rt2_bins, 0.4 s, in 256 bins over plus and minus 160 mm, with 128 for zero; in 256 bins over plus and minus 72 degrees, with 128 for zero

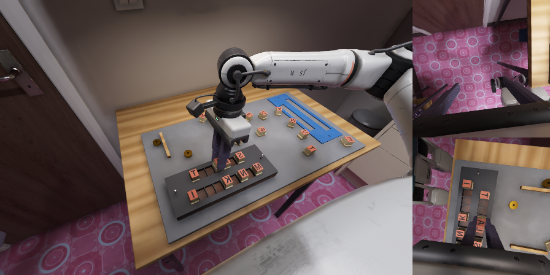R 376 -183 65, -8 11 -99, 100 -1 -9, 23. L 350 330 140, 0 0 -100, 1 -100 0, 128. Base. Head -25 47. Camera 142 -34 460, 62 -29 -73, -42 -91 0

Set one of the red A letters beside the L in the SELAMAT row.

0 128 128 123 121 123 128 255 128 128 128 128 128 128 0 128 128 128 128 128
